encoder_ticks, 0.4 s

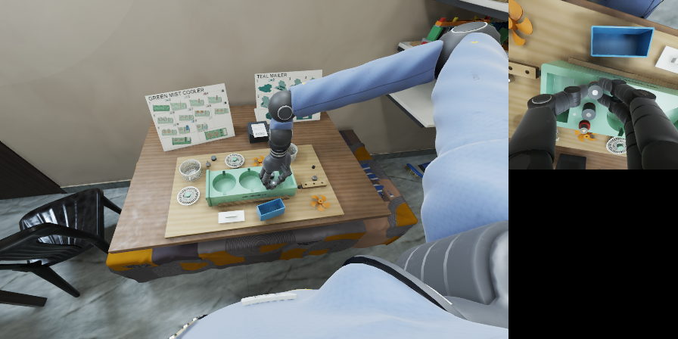R joints 97 50 -116 126 -71 -8 73, 579 -262 914, 0 0 -100, -1 100 0, 14, tips 0 -19 176, 15 17 178, -15 18 177. Torso joints 782. Base. Head -18 50. Camera 130 -30 1593, 61 -19 -77, -30 -95 0
3153,2613,731,3481,1240,1955,2882,14,0,-19,176,15,17,178,-15,18,177,782,0,0,2048,1848,2613

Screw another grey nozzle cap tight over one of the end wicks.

3155,2616,739,3486,1233,1956,3112,0,0,16,156,15,-12,164,-15,-9,165,776,0,0,2048,1847,2613
